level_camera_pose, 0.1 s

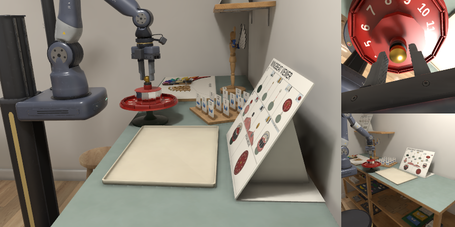R -103 213 1263, 0 100 0, 79 0 -62, 37. Base. Camera 398, -1 28 96, 100 5 0
R474553566500600500579500438037 B500500500

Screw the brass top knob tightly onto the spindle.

R474553566500600500578500438045
